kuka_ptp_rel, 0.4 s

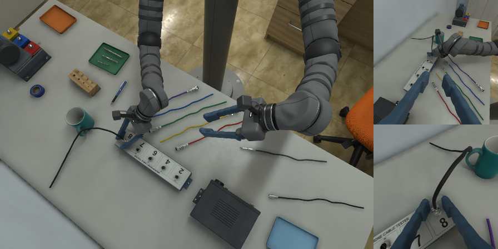R joints 35 5 -21 82 14 -115 99, 688 -289 63, 46 -53 -71, -76 -65 -1, 27. L joints 65 19 -34 70 -124 108 86, 651 30 292, 2 -80 -60, -99 8 -14, 30. Camera 869 40 897, -32 -11 -94, -18 98 -5

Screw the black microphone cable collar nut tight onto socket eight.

R: PTP_REL {A1 -2.53, A2 22.72, A3 -4.04, A4 7.22, A5 28.96, A6 31.99, A7 -44.79}
